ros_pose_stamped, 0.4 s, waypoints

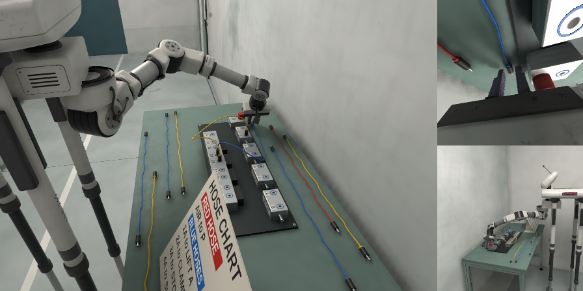R 802 362 27, 6 49 -87, -99 12 -1, 22. Base. Camera 401 -722 648, 18 82 -55, 97 -23 -2
pose: {position: {x: 0.8023, y: 0.3618, z: 0.0268}, orientation: {x: -0.644, y: 0.721, z: 0.168, w: 0.193}}
gripper: {position: 0.0224}
base: {forward: 0.0000, left: 0.0000, turn_left: 0.000}

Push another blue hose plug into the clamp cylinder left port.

pose: {position: {x: 0.8017, y: 0.3623, z: 0.0148}, orientation: {x: -0.644, y: 0.721, z: 0.168, w: 0.194}}
base: {forward: -0.0002, left: -0.0002, turn_left: 0.000}
